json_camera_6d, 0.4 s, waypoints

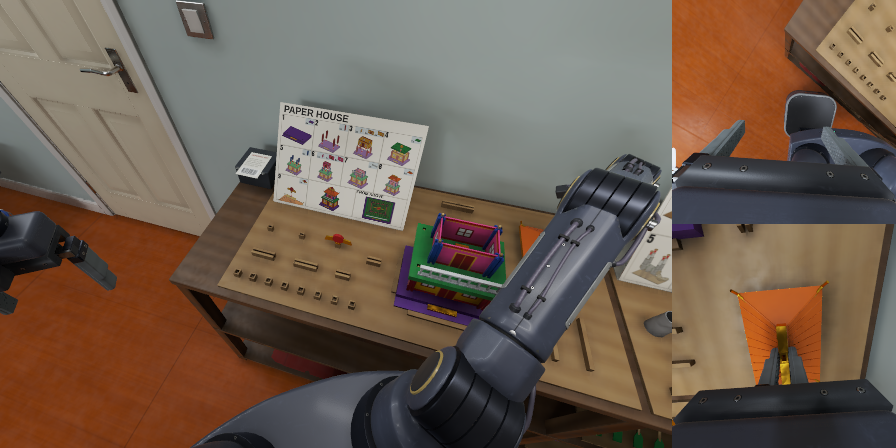R 610 39 800, -1 63 77, 28 -74 61, 13. L -367 89 398, 0 63 78, 96 -22 18, 110. Base. Camera 727, 0 -63 -78
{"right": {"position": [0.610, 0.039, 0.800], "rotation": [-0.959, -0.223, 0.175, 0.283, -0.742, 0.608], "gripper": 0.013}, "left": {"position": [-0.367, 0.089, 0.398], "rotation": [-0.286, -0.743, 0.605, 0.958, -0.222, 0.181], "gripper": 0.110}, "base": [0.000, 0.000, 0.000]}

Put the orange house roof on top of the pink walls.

{"right": {"position": [0.610, 0.031, 0.789], "rotation": [-0.956, -0.227, 0.187, 0.294, -0.740, 0.605], "gripper": 0.000}, "left": {"position": [-0.368, 0.089, 0.398], "rotation": [-0.286, -0.744, 0.604, 0.958, -0.222, 0.180], "gripper": 0.110}, "base": [0.000, 0.000, 0.000]}
